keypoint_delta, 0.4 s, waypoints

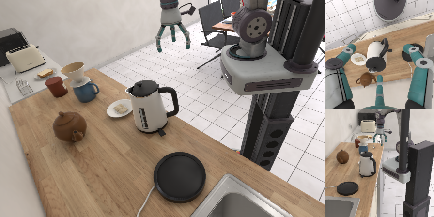R 5 254 667, 0 100 0, -5 0 -100, 102, tips 0 -58 123, 50 29 123, -50 29 123. Camera 597, -9 64 76, 99 14 0

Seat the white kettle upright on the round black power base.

R484502527498500495503500504t500500499i500500500m500500500
